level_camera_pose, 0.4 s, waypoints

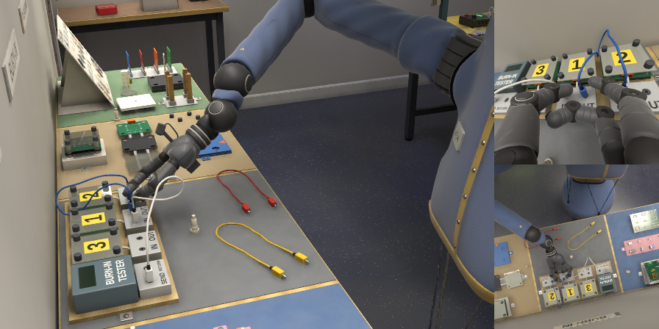R -272 640 1220, -73 54 -41, -29 31 91, 0, tips 0 -18 170, 15 30 178, -15 -25 119. Base. Camera 720, -2 42 91, 100 4 0
R432660555427554459471531591000t500500500i500500500m500500500 B500500500

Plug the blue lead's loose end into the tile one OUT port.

R431666555429556456473537589000m500500499
